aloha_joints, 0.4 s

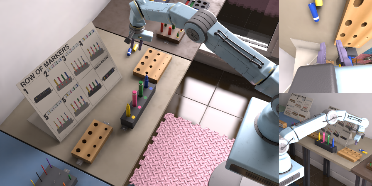R joints 11 69 -10 46 1 79 26, 752 -141 98, 7 20 -98, -95 -28 -12, 26. Torso joints 518. Base. Camera 219 863 1207, 27 -55 -79, -89 -45 0
[0.196, 1.196, -0.178, 0.804, 0.018, 1.376, 0.459, 0.35, 0.518, 0.000, 0.000, 0.000]

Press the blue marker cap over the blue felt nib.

[0.110, 1.307, -0.315, 0.683, -0.021, 1.151, 0.659, 0.35, 0.518, 0.000, 0.000, 0.000]
